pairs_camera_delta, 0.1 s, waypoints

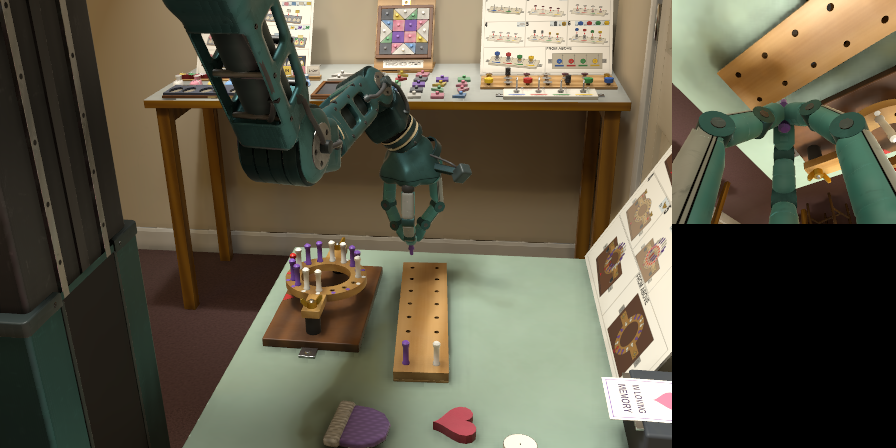R 119 15 1207, 5 91 41, -95 17 -27, 1, tips 0 -8 151, 7 4 152, -9 5 152. Base. Camera 595, -5 -92 -40

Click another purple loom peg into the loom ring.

position x=-65 y=-11 z=-66 rotation rx=-0.7 ry=+1.5 rz=+1.2 grip=+16 thumb thumb_x=+0 thumb_y=+19 thumb_z=-12 index index_x=-25 index_y=-15 index_z=-20 middle middle_x=+26 middle_y=-15 middle_z=-19 | base forward=+0 left=+0 turn_left=+0.0
